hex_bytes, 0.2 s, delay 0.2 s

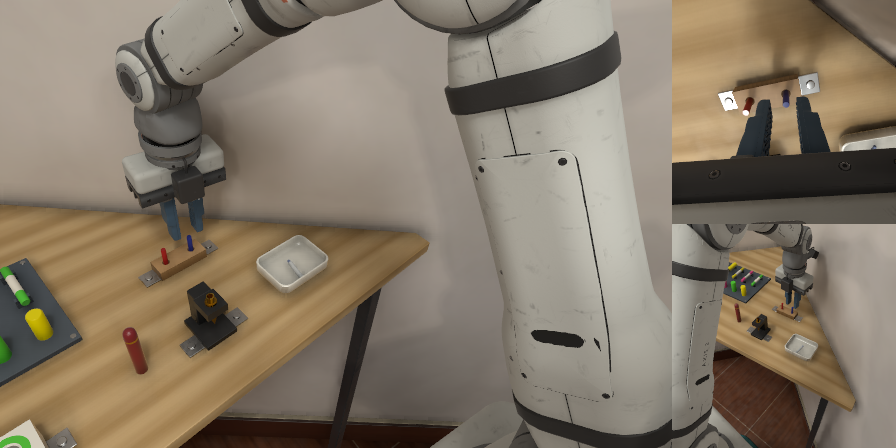R -164 460 471, 0 100 0, 79 0 61, 22. Camera 523, 7 68 73, 100 -10 0

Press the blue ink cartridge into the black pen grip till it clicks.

7F580585E800800800CDE
